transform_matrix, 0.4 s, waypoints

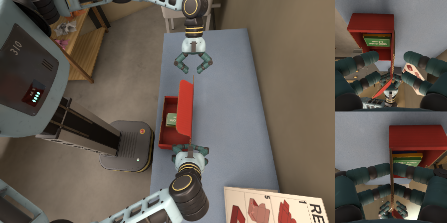R 554 -128 134, 1 57 -82, -100 3 1, 0, tips 19 -6 108, 19 7 108, -19 7 108, -19 -5 107. L 555 156 179, 0 -57 -82, 100 -1 0, 32, tips 19 24 109, 19 -24 109, -19 -24 109, -19 24 109. Base. Camera 547 -218 682, -14 38 -91, 99 8 -12
right matrix: -0.024 -1.000 0.011 0.554 -0.819 0.026 0.574 -0.128 -0.574 0.005 -0.819 0.134; gripper: 0.000; thumb: 0.019 -0.006 0.108; index: 0.019 0.007 0.108; middle: -0.019 0.007 0.108; ring: -0.019 -0.005 0.107
left matrix: 0.005 1.000 -0.003 0.555 0.821 -0.006 -0.572 0.156 -0.572 0.001 -0.821 0.179; gripper: 0.032; thumb: 0.019 0.024 0.109; index: 0.019 -0.024 0.109; middle: -0.019 -0.024 0.109; ring: -0.019 0.024 0.109
base: 0.000 0.000 0.000

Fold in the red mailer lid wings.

right matrix: -0.020 -1.000 0.011 0.554 -0.817 0.023 0.576 -0.128 -0.576 0.003 -0.818 0.134; thumb: 0.019 0.004 0.101; index: 0.019 -0.010 0.092; middle: -0.019 -0.009 0.092; ring: -0.019 0.008 0.094
left matrix: 0.005 1.000 -0.003 0.558 0.820 -0.006 -0.573 0.145 -0.573 0.001 -0.820 0.164; gripper: 0.022; thumb: 0.019 0.019 0.109; index: 0.019 -0.019 0.109; middle: -0.019 -0.019 0.109; ring: -0.019 0.019 0.109
